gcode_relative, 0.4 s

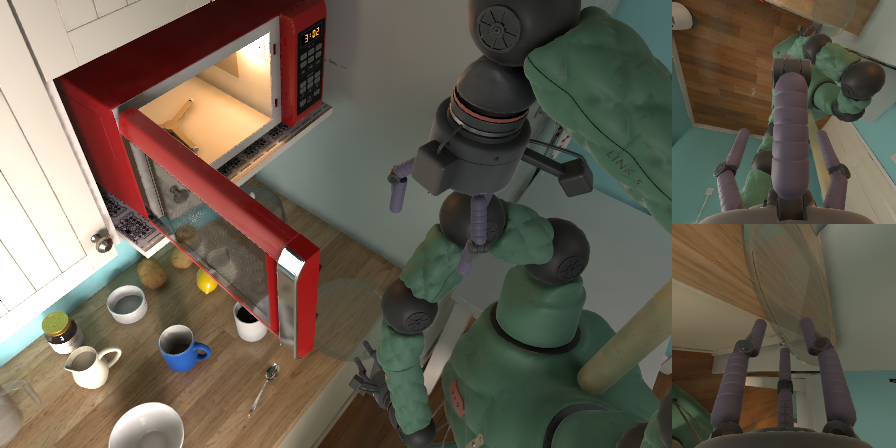R 304 -247 0, 24 -91 -35, 9 -33 94, 46. L 343 -28 769, 0 0 -100, 0 -100 0, 102. Camera 537 302 1190, -14 -63 -77, -99 14 6

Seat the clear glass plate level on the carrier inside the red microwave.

T1 G91 G1 X0.2 Y-0.6 Z-0.2 A-0.2 B0.0 C0.0 S6.1
